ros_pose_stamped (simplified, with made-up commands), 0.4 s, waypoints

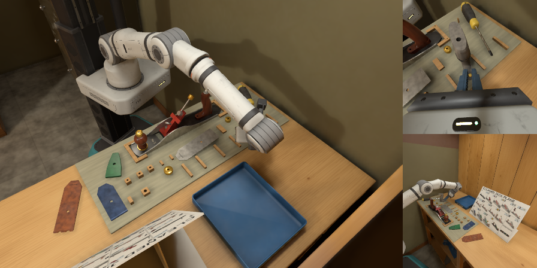R 692 -31 852, -39 55 -74, 82 57 0, 9. Camera 893 -594 1510, -38 54 -75, 81 58 1
pose: {position: {x: 0.6923, y: -0.0306, z: 0.8524}, orientation: {x: -0.432, y: -0.827, z: -0.165, w: 0.319}}
gripper: {position: 0.0086}

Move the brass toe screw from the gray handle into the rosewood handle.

pose: {position: {x: 0.6917, y: -0.0310, z: 0.8581}, orientation: {x: -0.432, y: -0.828, z: -0.165, w: 0.318}}
gripper: {position: 0.0071}
